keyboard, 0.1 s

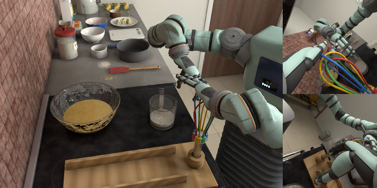R 148 462 647, -6 99 -11, 53 -6 -85, 74, tips 13 -4 104, 18 83 106, 3 82 105. L 143 420 524, -22 88 42, 41 47 -78, 26, tips 46 -87 62, 23 -122 80, 3 -130 85. Base. Camera 657, 0 59 81, 100 0 0

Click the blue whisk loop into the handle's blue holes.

L> f2 thumb -1 0 0
